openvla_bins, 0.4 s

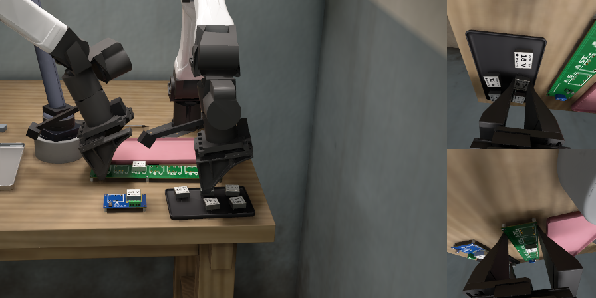R -233 36 1416, 38 83 40, -7 -41 91, 54. L -34 65 1345, 14 89 43, -6 -42 90, 24. Camera 636, 5 -91 -41

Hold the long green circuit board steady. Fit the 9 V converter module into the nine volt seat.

128 128 128 128 128 128 149 128 110 119 125 166 150 48
